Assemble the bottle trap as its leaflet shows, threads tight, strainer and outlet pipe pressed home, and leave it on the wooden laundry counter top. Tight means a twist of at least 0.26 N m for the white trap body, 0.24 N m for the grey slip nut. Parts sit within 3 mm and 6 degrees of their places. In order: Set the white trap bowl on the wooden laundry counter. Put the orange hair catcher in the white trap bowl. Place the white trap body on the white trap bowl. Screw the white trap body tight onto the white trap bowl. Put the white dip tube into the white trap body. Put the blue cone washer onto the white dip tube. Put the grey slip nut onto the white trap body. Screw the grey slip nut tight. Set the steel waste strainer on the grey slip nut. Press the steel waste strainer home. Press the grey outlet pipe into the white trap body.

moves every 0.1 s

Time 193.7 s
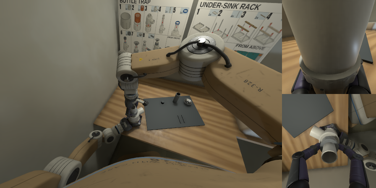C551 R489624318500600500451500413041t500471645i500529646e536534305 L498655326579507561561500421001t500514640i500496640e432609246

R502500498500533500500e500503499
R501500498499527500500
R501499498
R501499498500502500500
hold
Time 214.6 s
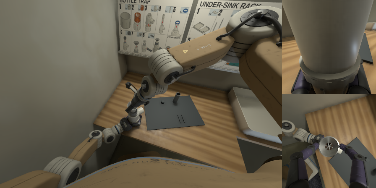C551 R489610319463589525559502580056t500464646i500536647e562524311 L498655326579507560561500420001t500514640i500496641e432609246

Rt500497500i500503500
Rt500497500i500503500
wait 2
R500499499
hold
R501496498
R501492497
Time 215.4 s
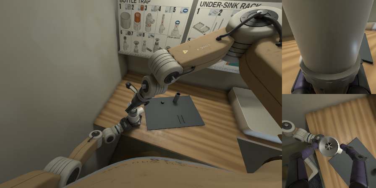C551 R489610319463589525559502580062t500461646i500539647e563524311 L498655326579507560561500420001t500514640i500496641e432609246

R501490497
R501490498
hold
hold
hold
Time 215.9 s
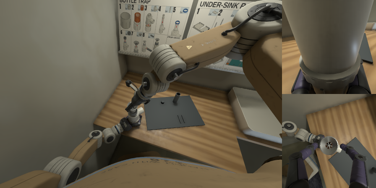C551 R489606318463589525559502580062t500461646i500539647e563521311 L498655326579507560561500420001t500514640i500496641e431609246

Rt500512500i500488500
hold
Rt500512500i500488500
Rt500505499i500492498
Rt500515496i500479493
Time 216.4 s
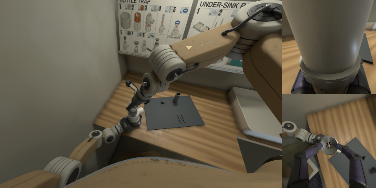C551 R489606318463589525559502580035t500474646i500526647e563521311 L498655326579507560561500420001t500514640i500496641e431609246

Rt500506499i500492498
R500499499t500510497i500485496
Rt500493502i500509503
R500500499i500510503
hold
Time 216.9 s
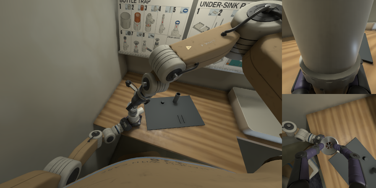C551 R489607318463589525559502580027t500477646i500521646e563522311 L498655326579507560561500420001t500514640i500496641e431609246

hold
R500499499
R500501499
R500504499
R501505499
